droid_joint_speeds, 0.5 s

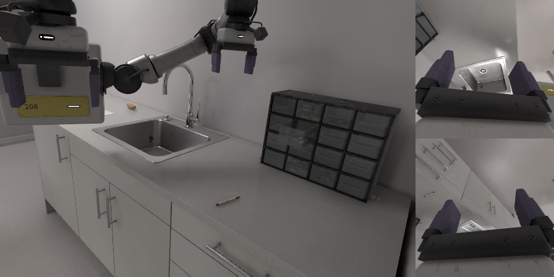R joints 115 -12 -101 38 -63 100 -130, 597 98 353, 0 0 -100, 0 -100 0, 94. L joints 8 116 11 102 120 -102 16, 358 508 391, 0 0 -100, 0 -100 0, 94. Torso joints 362. Base. Camera 1045 173 444, -87 35 -34, 35 94 8

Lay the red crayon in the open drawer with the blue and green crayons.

[0.00, -0.01, 0.00, -0.02, 0.00, 0.01, -0.01, 0.00, -0.01, 0.00, 0.01, 0.00, 0.00, 0.01, 0.00, 0.00, 0.000, 0.002, 0.000, -0.025]
